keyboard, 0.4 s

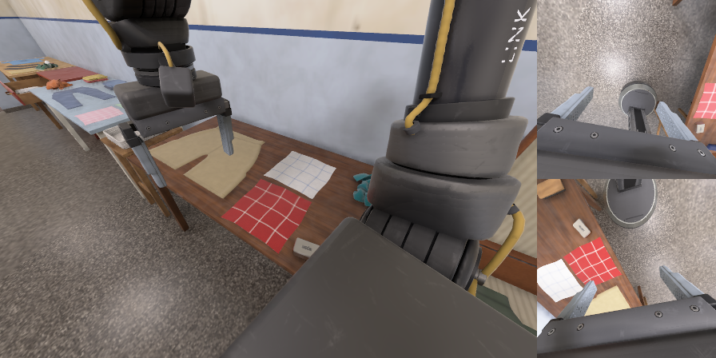R -118 179 236, 0 100 0, -73 0 -68, 110. L -545 200 75, 0 100 0, 73 0 68, 110. Base. Head -43 43. Camera 722, 0 68 73, 100 0 0

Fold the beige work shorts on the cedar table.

B 3 0 -2.5
